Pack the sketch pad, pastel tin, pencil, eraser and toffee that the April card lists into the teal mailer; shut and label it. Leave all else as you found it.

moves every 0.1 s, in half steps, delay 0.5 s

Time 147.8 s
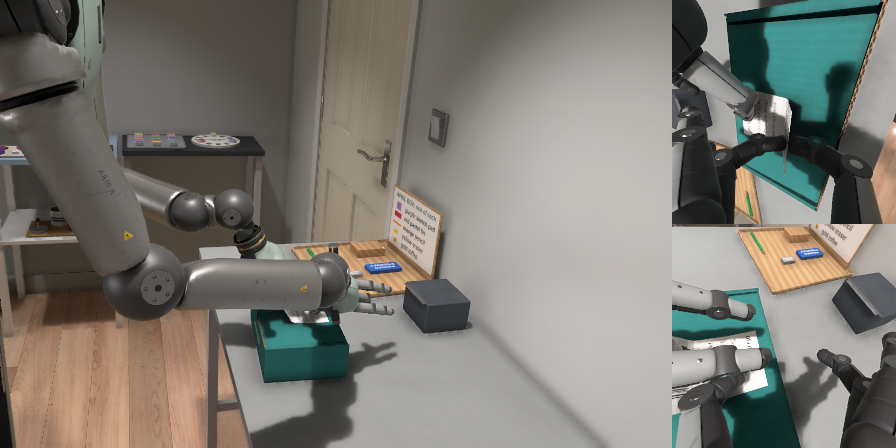C519 R511644530514565575598480499075t500454645i523602629m500546646r477602629e443586429 L486644529546588511414547480000t500511628i523407637m500496629r477413641e379592558

hold
Lt500502500m500499500
Lm500498500
Lt500504500m500496500
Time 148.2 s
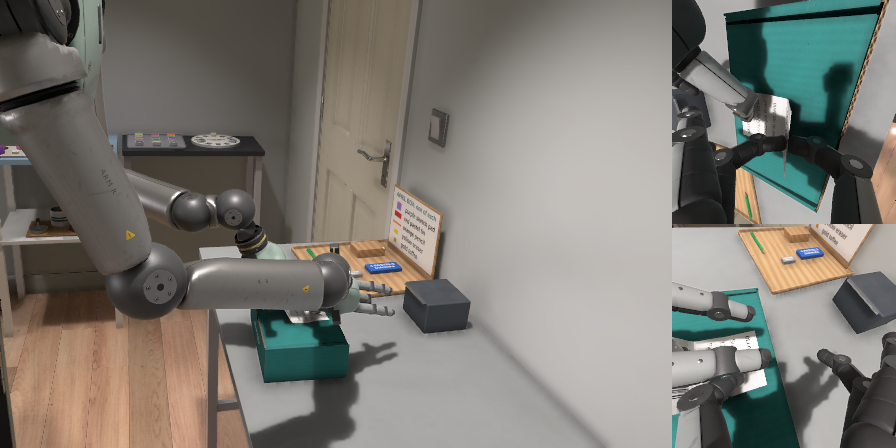C519 R511644530513565575598481499076t500453644i523602629m500546646r477602629e443586429 L486644529545588511414547479000t500511628i523407637m500496629r477413641e379592558

Lt500508500i500497498m500491500r500495497
Lt500509500i500494495m500491501r500490493
Lt500509500i500495496r500489492
Lt500507501i500494495m500496501r500491493
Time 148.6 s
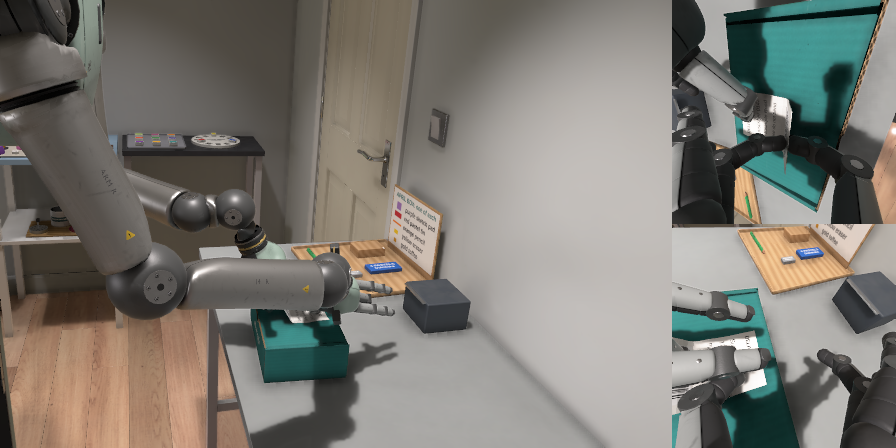C519 R511644530513565575598481499076t500452645i523602629m500546646r477602629e443586429 L486644529545588511414547479000t500512628i523407637m500495630r477413641e379592558

Lt500504500i500495496r500493494
L497498500i500496496r500495496
R497510498 L488496499
R496506499 L478492496t500499501i500498498
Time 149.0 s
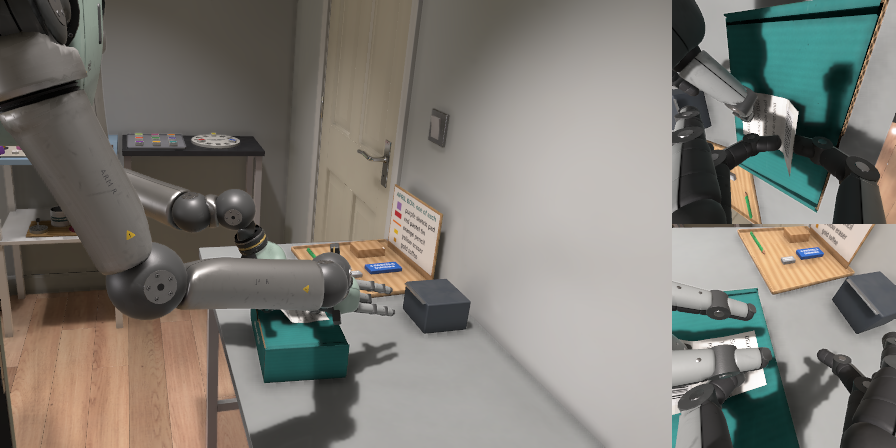C519 R511644530513565575598481499076t500452645i523602629m500546646r477602629e443586429 L486644529545588511414547479014t500519629i523404635m500487630r477407637e379592558

Rt500499501 L469492494i500496496
R497506498 L465490494t500498499i500496496
L466488492t500498499
Rt500503500 L469490492t500498499i500496496
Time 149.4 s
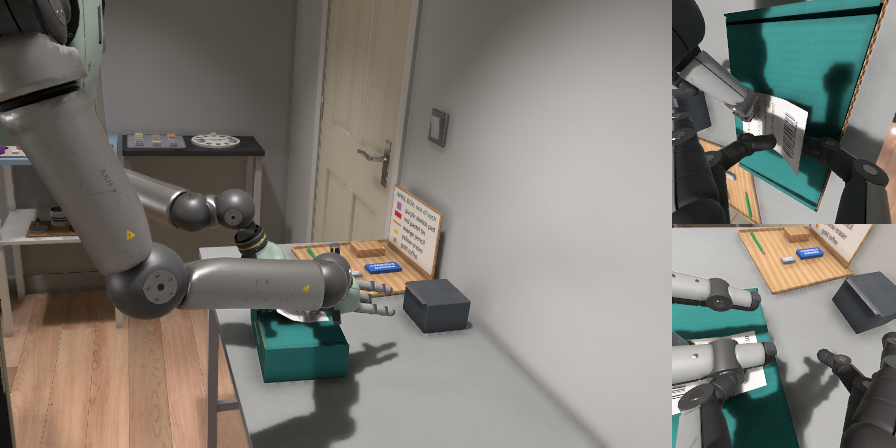C519 R511644530513565575598481499076t500452645i523602629m500546646r477602629e443586429 L486644529546588511414547479021t500524629i523399631m500484630r477398630e379592558

Rt500503500 L470492493t500498499i500496496
L476492495
Rt500502500 L487496498
L496498499t500499499
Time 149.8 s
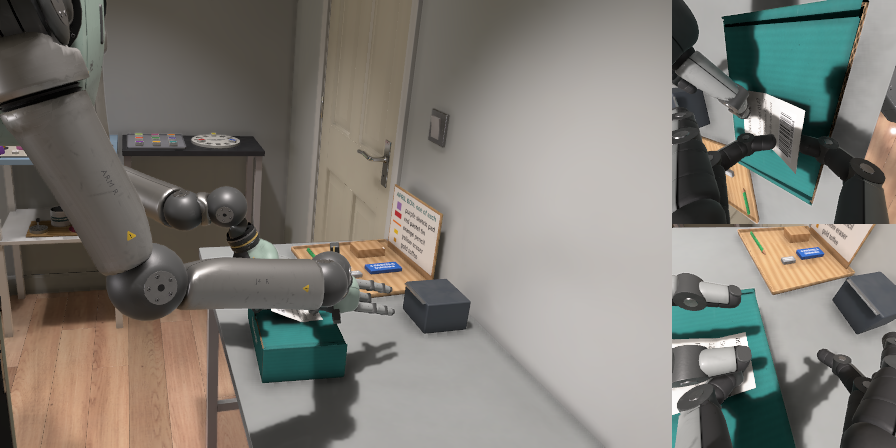C519 R511643531513565575598481499079t500449645i523602629m500546646r477602629e443586429 L480643528546588511414547479020t500522630i523400632m500484630r477398630e377591564

Rt500502500
hold
Lt500499500
R501504496 Li500497497m500502500
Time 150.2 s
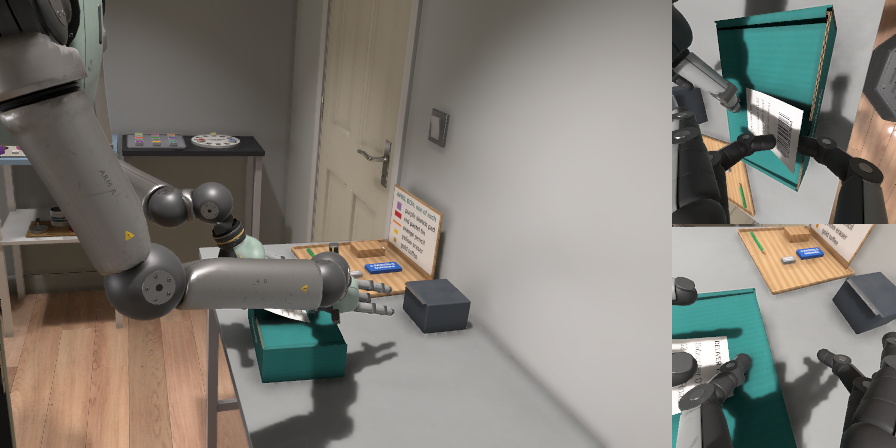C519 R511644531514565574598481499077t500452645i523602629m500546646r477602629e443586429 L475641527546588511414547479018t500520629i523401632m500484630r477398630e377590568

R502490491 Lt500500501m500505500
R505476484t500500501m500502500 L500496500
R514470465502498501500t500495500m500505500 L503486500m500505500
R518476446502496507500t500491500m500509500 L506478499501498498500m500505500
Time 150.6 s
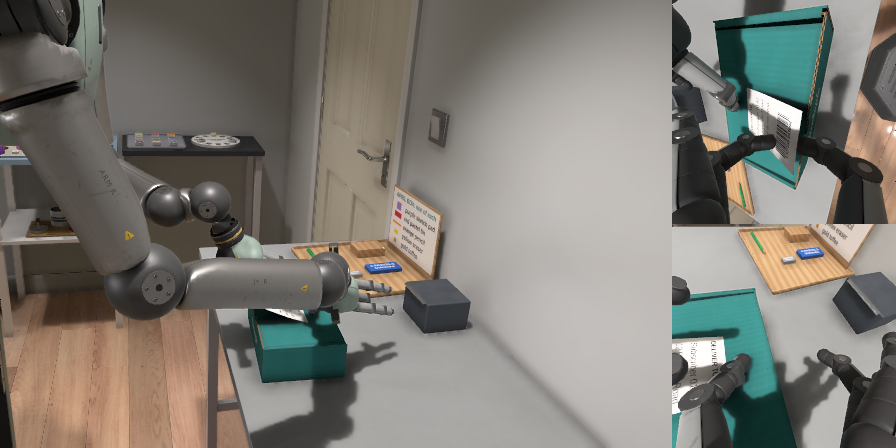C519 R511644531514565575598481499077t500452645i523602629m500546646r477602629e443586429 L475641527546588511414547479017t500519628i523401632m500484630r477398630e377590568

R518492446505492516500t500489499m500510500 L509474502m500505500
R511508458508488529500 L512472504501498498500m500505500
R506514469510486533500 L512470504t500498499m500501499
R501514478510488533500t500497500 L512472504500498500500t500497499i500498498m500501499r500502501
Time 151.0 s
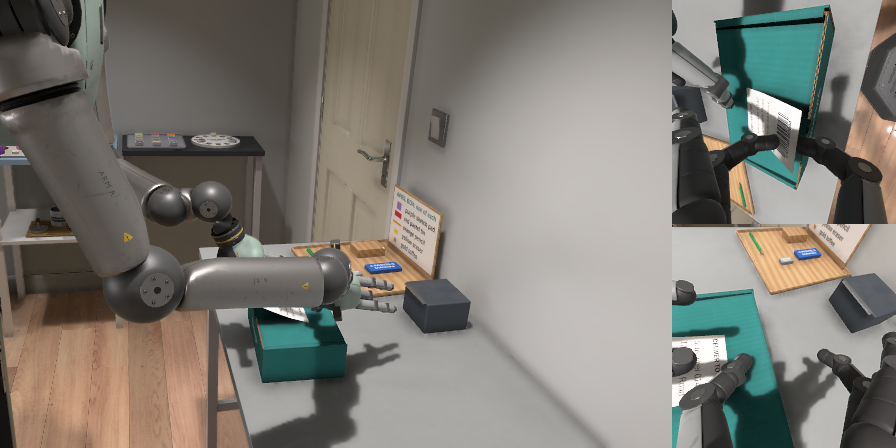C519 R512640527513566574598481499078t500452646i523602629m500548646r477602629e443586426 L475640527546588510414547479013t500519629i523401633m500489631r477398630e379590569

R500508487508492523500 L508480503i500500499r500504503
R498502493503494512500 L503488500t500496499i500501501m500502499r500504503
R494502495501496508500e534470511 L500492497r500506505
R495502496502496507500e536468515 L500492500i500499499m500502499
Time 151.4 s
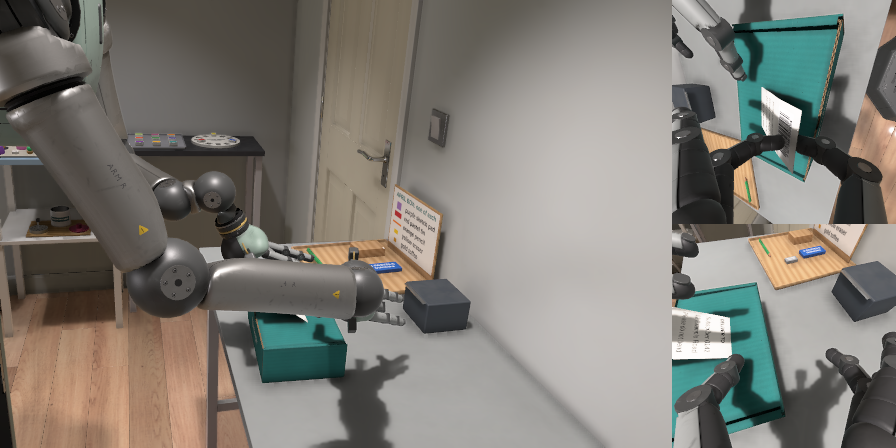C519 R515641517496562578600498506097t500442645i523602629m500557647r477602629e455580425 L478634527547588512415548478007t500519629i523401633m500494630r477398630e386587574

R499504494502496507500 L503492500t500498500m500502500r500506504
R498502499502498507500 L504492501r500504503
R494500508502498507500e532460524 L503494500t500498500i500502502m500502500r500503502
R492502504501496508500e535452524 L500492500i500504503
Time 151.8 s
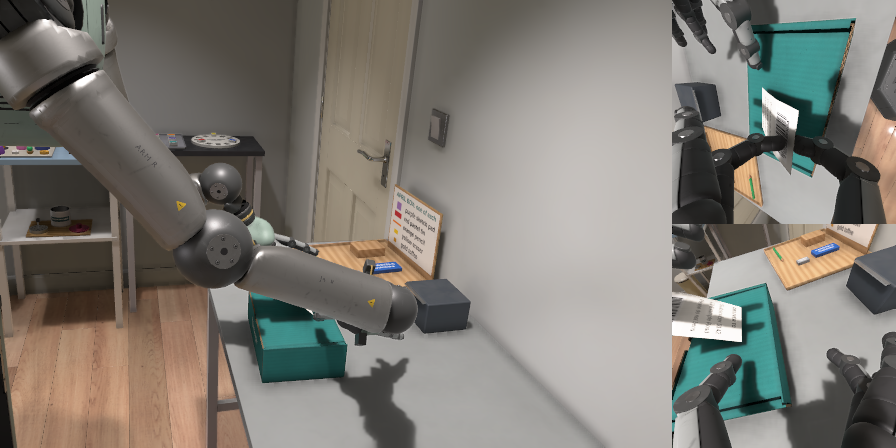C519 R515643515484558580599511512099t500441645i523602629m500557646r477602629e465572429 L480631528546588512415548478003t500516628i523404635m500495629r477402633e390586576

R500502487500498507500e532456527 L502492501501498498500t500498500i500503502m500502500
R496504485501498508500e522466541 L507488500i500501501
R498502489504496508500e511474548 L513484502t500498500i500501500
R504498491502496507500 L515484504498500499500i500501501m500502499
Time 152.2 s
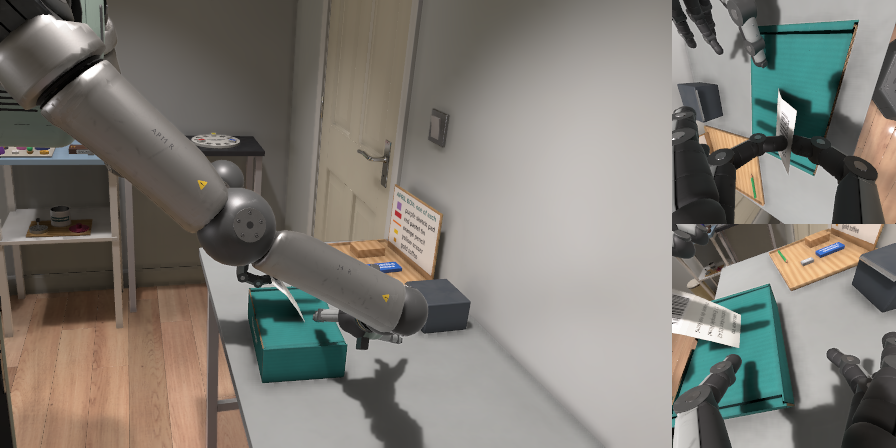C519 R515644516479555581598517514099t500440645i523602629m500557646r477602629e472565434 L481630528546588512415548478000t500514628i523404634m500496629r477408637e391586576

R496498492502496507500 L516482505t500498499i500500499m500503499
R488500493501496506500e500502490 L522478504501500498500i500501501
R492498497500498503500 L532474504i500501500
L540478507501500498500t500498499i500502501
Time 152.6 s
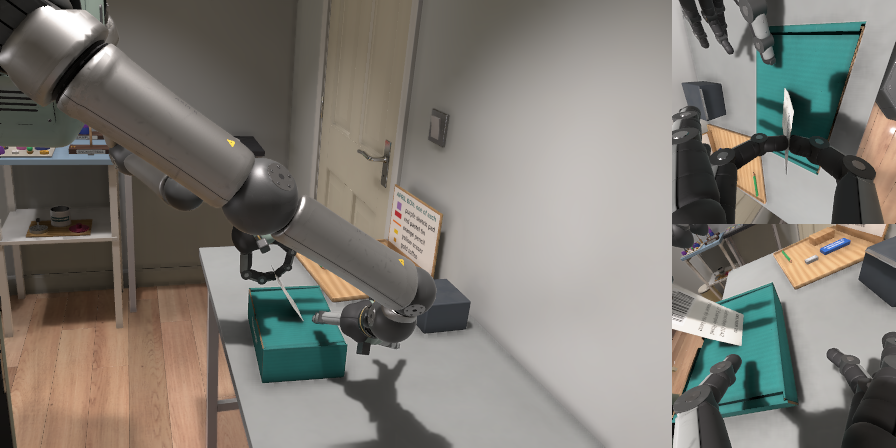C519 R515645513475553581596522515099t500440645i523602629m500557646r477602629e477558439 L483628528547588513415548477000t500513629i523406636m500497630r477408638e394585578

L540486510i500501501
L533496510i500501501
L525500506500500497500
L512502501i500500499
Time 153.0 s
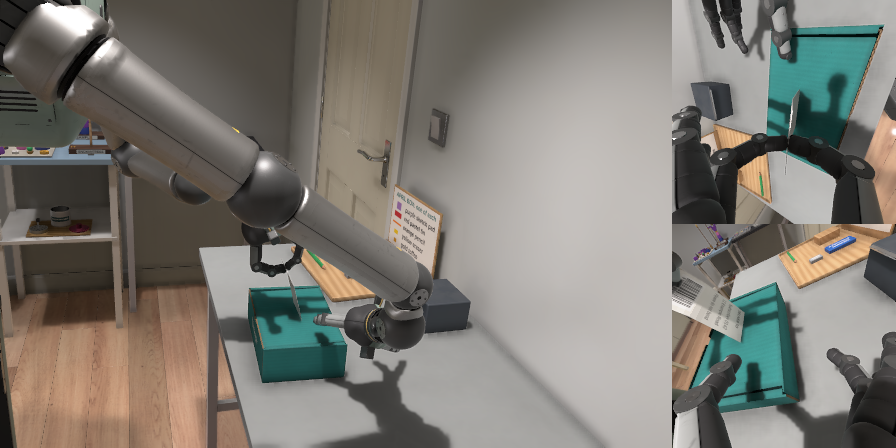C519 R516645512470551581595526519099t500440645i523602629m500557646r477602629e478556441 L489623530547587513416549477000t500513629i523407637m500498630r477408638e397586575

R494496498
L498498499i500500499
hold
hold
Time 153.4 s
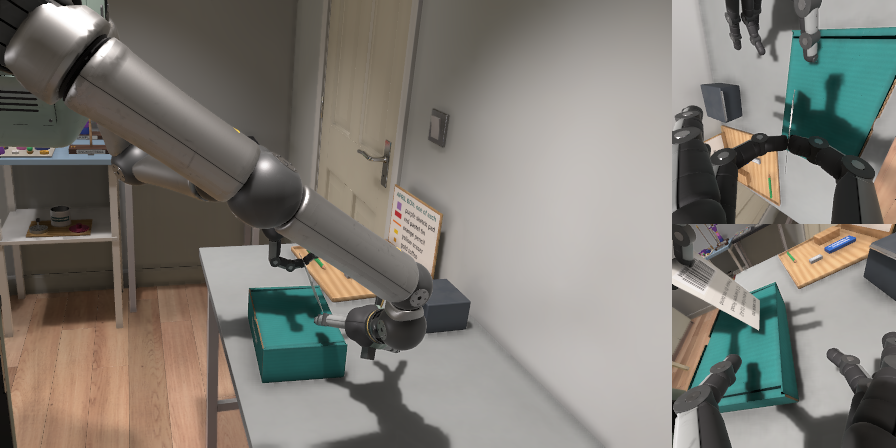C519 R516646512470551581595526519099t500440645i523602629m500557646r477602629e478556441 L497622532548587513416550477000t500513629i523409638m500498630r477408638e397588567

hold
R494496498
R493494500 L497496498
hold
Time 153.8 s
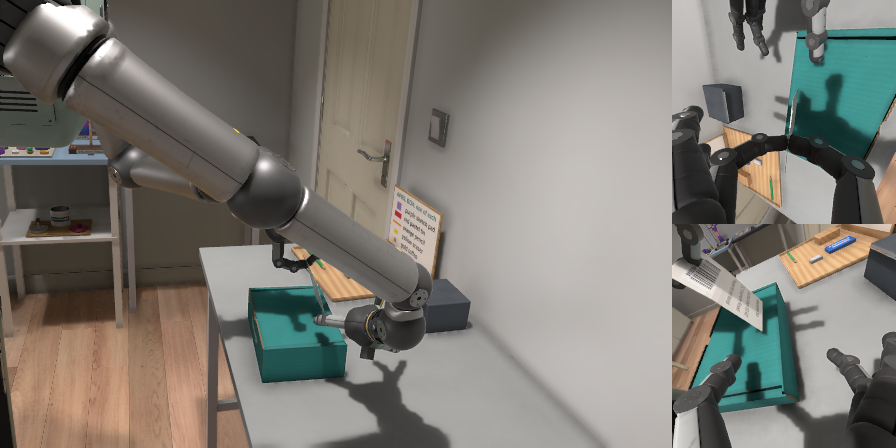C519 R516645512470551581595526519099t500440645i523602629m500557646r477602629e478556441 L497622532548587513416550477000t500513629i523409638m500498630r477408638e397589567

hold
hold
L500512493
L501526488
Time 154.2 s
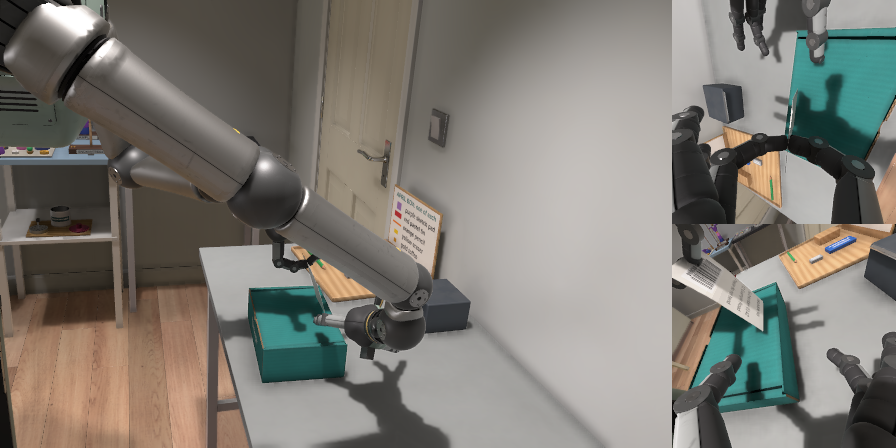C519 R516645512470551581595526519099t500440645i523602629m500557646r477602629e478556440 L497622532548587513417550477000t500513629i523409638m500498630r477408638e397589567

L491532486502502501500
L481532486
L471530488i500500501
R494496501 L464528491
R495498514498504499500 L466528492
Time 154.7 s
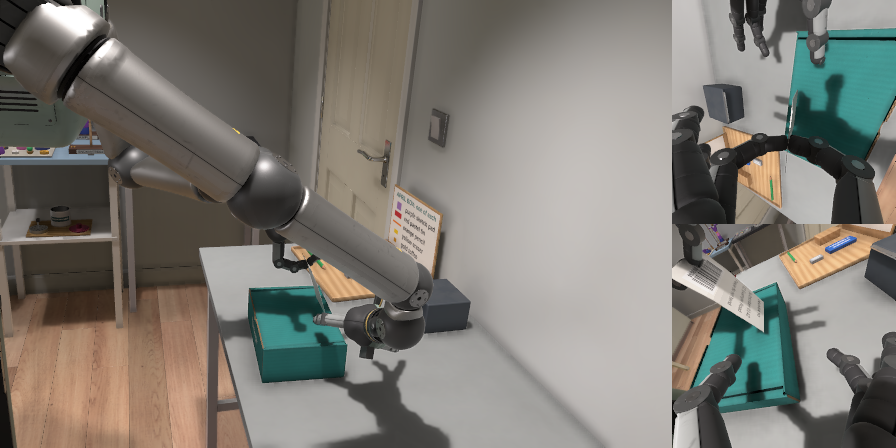C519 R515645512470551581595526519099t500440645i523602629m500557646r477602629e478556440 L497624531548587513416550477000t500513629i523409638m500498630r477408638e396590564

R495500526497506498500 L469532492
R495500541497510498500 L473534492499500502500
R495502554496512495500 L478534493
R494504555496512495500e485518504 L482532494498500503500
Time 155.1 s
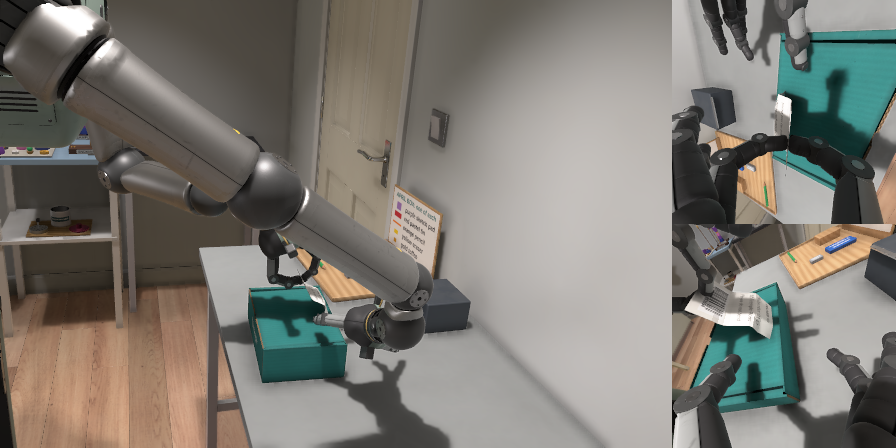C519 R515645512470551581595526519099t500440645i523602629m500557646r477602629e478556440 L493631529548587513416550478000t500513629i523409638m500498630r477408638e391591563

R496504549495512496500e486518499 L487528498499500504500
R496508532e491506516 L492518497
R494514518498504499500e494496535
R497518508e495492541
